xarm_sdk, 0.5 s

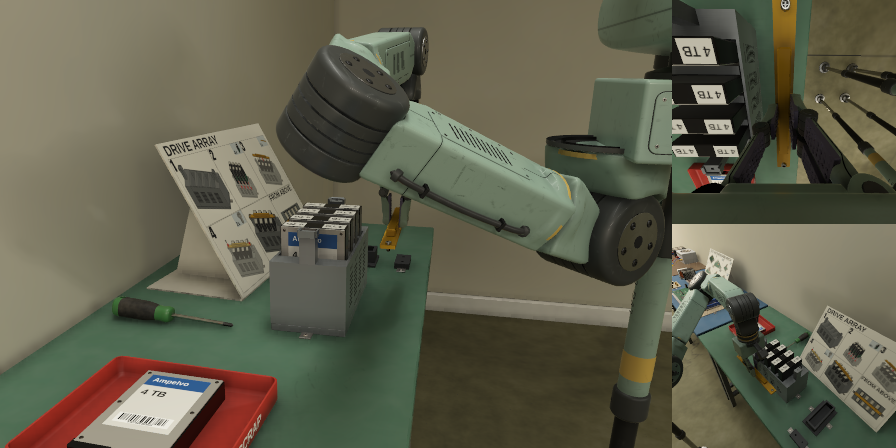R 480 -169 169, 0 -1 -100, -100 0 0, 13. Base. Camera 406 682 385, 19 -95 -27, -98 -20 1
arm.set_servo_cartesian([479.8, -169.1, 168.9, -180.0, -0.5, -89.9])
arm.set_gripper_position(95)
base.move(0.0, 0.0, 0.0)

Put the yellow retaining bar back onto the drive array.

arm.set_servo_cartesian([570.3, -169.0, 214.7, -180.1, -0.2, -89.9])
arm.set_gripper_position(0)
